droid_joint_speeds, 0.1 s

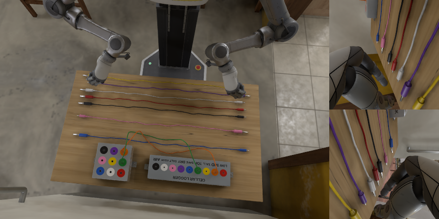R joints 4 53 -63 129 -28 -105 49, 385 -377 54, 1 -75 -66, 100 1 0, 9, tips 16 32 135, 16 69 135, 7 47 80, -11 43 71. L joints 3 43 -61 127 -34 -109 41, 384 337 56, 0 75 -66, -100 0 0, 11, tips 15 -31 134, 17 -70 135, 7 -47 80, -11 -43 71. Torso joints 831. Base. Camera 829 27 1045, -31 -4 -95, -10 99 -1

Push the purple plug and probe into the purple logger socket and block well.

[0.04, -0.11, -0.14, -0.24, -0.18, -0.05, -0.02, 0.91, 0.000, 0.000, 0.000, 0.000, 0.000, 0.000, 0.000, 0.000, 0.000, 0.000, 0.000, 0.000, -0.02, -0.12, -0.05, -0.26, -0.17, 0.02, -0.08, 0.89, 0.002, -0.010, 0.008, 0.000, 0.000, 0.000, 0.000, 0.000, 0.000, 0.000, 0.000, 0.000, 0.000, 0.000, 0.000, 0.00]
